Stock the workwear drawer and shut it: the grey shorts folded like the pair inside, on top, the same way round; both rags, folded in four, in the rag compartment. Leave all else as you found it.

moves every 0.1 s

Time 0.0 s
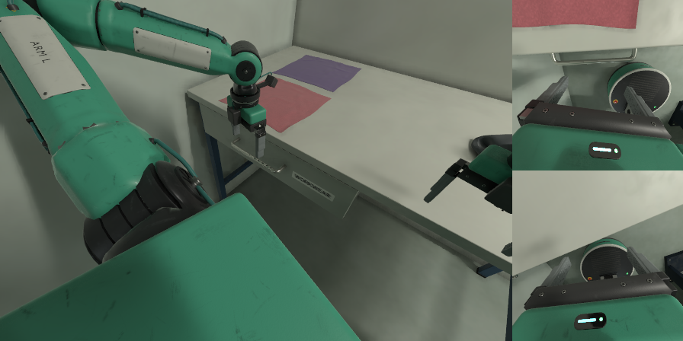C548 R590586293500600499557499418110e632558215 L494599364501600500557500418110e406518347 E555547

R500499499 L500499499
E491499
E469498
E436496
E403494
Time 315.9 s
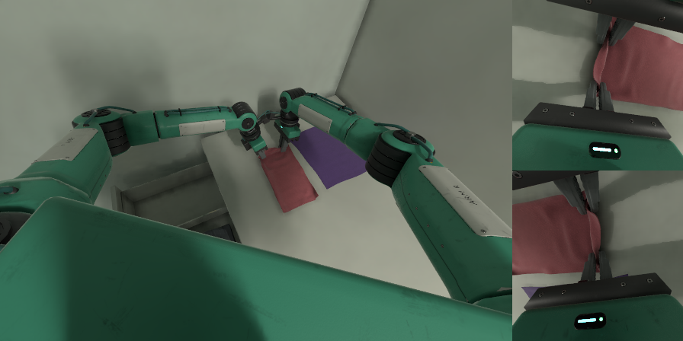C558 R526671379493598483459513590008e574591311 L507670372531595500541487410006e408597333 E514557

R506483486504500502500 L505484485505500503500
R508476485507500503500 L507477484507500503495
R507475483507500504500 L507476483507500503500e501489505
R507476482507500504500 L506477483507500504500e503488506
R508477481508500504500 L507478482508500504500
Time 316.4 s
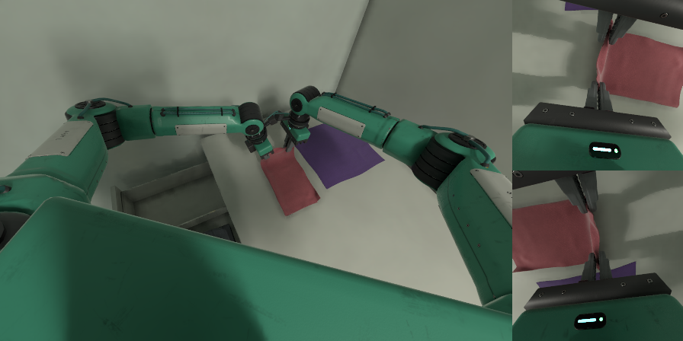C558 R529660371487599496458498591008e596588306 L510659364525596513542501409003e406592335 E514557

R509479480509500504500 L509479480509500504500
R509481478509500504500 L509480478509500504500
R509482477509500505500 L509482477510500505500
R510484477510500505500 L510485476510500505500
R510488476510500505500e533497478 L510488476511500505500
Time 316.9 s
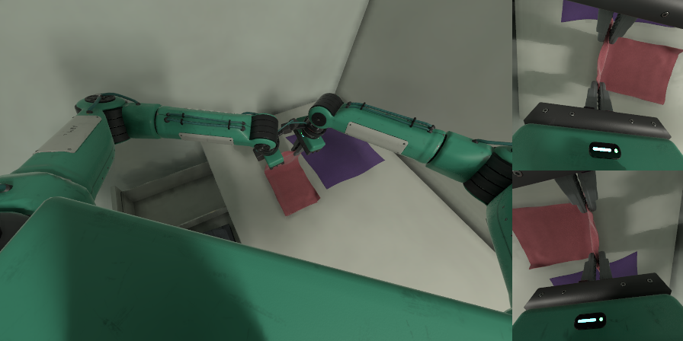C558 R534651359479597514460478589008e617585296 L515650352517594530541521411003e412590338 E514557

R510491476510500505500 L510491476511500505500
R510496476510500505500 L510496476510500505500
R510502476510500505495 L509501476510500505500
R510506476510500504500 L509505476511500505500e530508502
R509508476510500504500 L509508476511500505500e531509501
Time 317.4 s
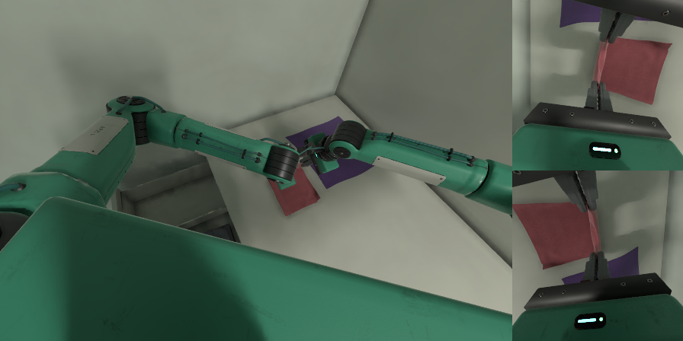C558 R539651347470590532463458583003e632587281 L520649339509587548538542417003e425593340 E514557

R509511477510500505500 L509511476510500504500e531511499
R509514477510500505500 L509514477510500504500e530514497
R509517479510500504500 L508516479510500505500
R508519480509500504500 L507518480509500505500
R507519482508500503500 L506519481508500504500
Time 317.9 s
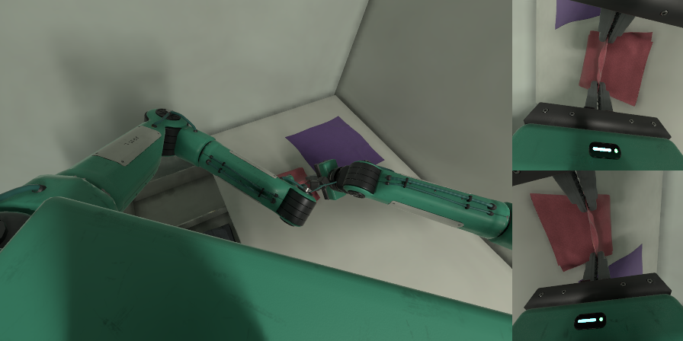C558 R544659336463580547467442574003e641595264 L525658328502578563534559426003e441600338 E514557

R506519484507500503500 L506519483507500503500
R505520486507500503500 L505520485506500503500
R505519487506500502500 L504519487506500502500
R503511492504500501500 L501511492504500501500
R500503497
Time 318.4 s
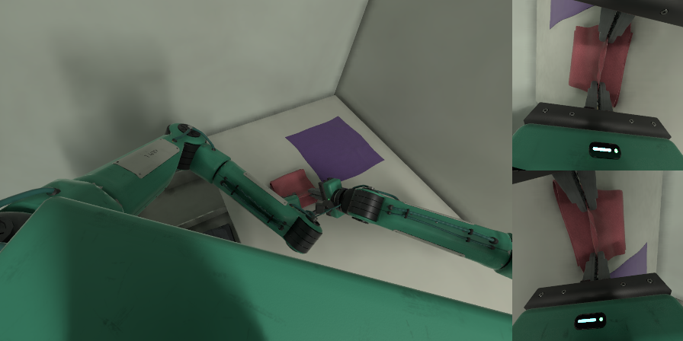C558 R546668330459574554469433568003e643602252 L527667323499571570531567433003e451608333 E514557

L498500500
hold
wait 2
R499499500 L498499499
R498500500
hold
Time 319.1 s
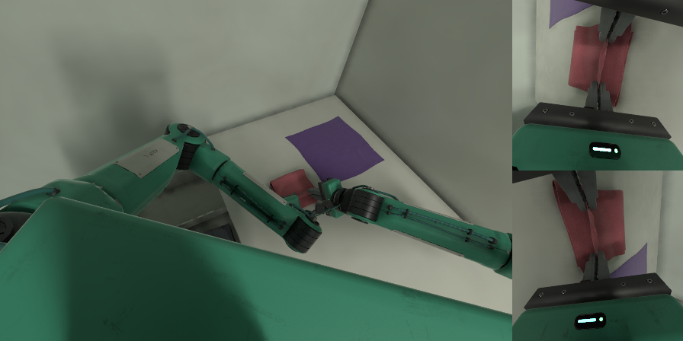C558 R546668330460574554469433568003e643602252 L527667323499572570531567432003e451608333 E514557

R499499500
hold
hold
R499499499500500500515 L498499499500500500514
R500498499500500500505 L498499499500500500505
R500498499500500500511 L499498499
